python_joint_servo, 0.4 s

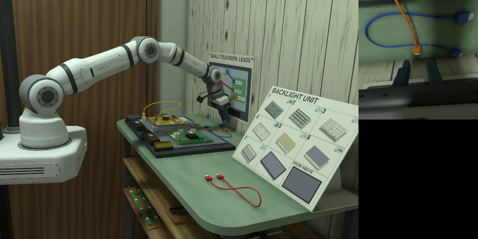R joints -30 65 49 -8 44 21, 782 384 61, 38 10 -92, -23 97 1, 31. Torso joints 524. Base. Camera 330 -1092 426, 15 96 -24, 99 -15 2
arm.servo_j([-0.515, 1.132, 0.852, -0.138, 0.770, 0.362])
arm.gripper.move(0.031)
torso.move(0.524)
base.move(0.000, 0.000, 0.000)

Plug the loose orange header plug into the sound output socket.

arm.servo_j([-0.511, 1.073, 1.126, -0.282, 0.349, 0.580])
